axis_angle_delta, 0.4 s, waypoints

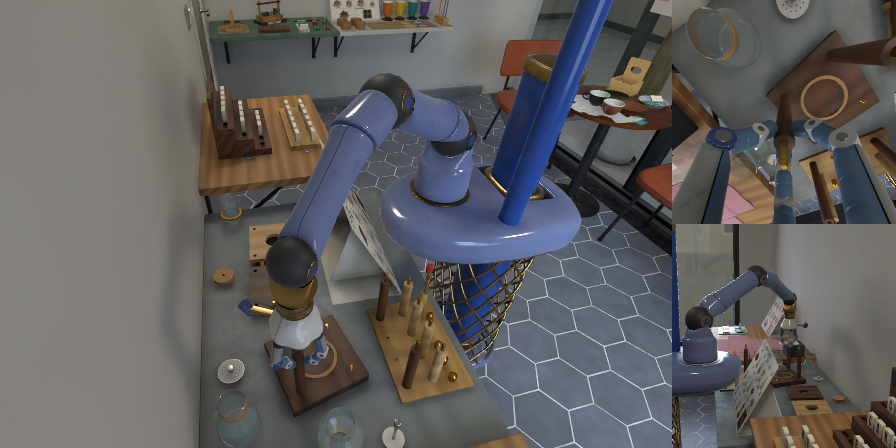R 501 394 169, 1 -1 -100, -83 -55 0, 16, tips 0 -16 146, 15 8 146, -13 7 146. Base. Camera 522 784 815, -17 -75 -64, -98 20 2

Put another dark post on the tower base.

position: 0.0 0.0 -1.1; gripper: 0.1; thumb: 0.0 1.3 -0.7; index: -1.7 -1.0 -1.0; middle: 1.7 -0.8 -1.0
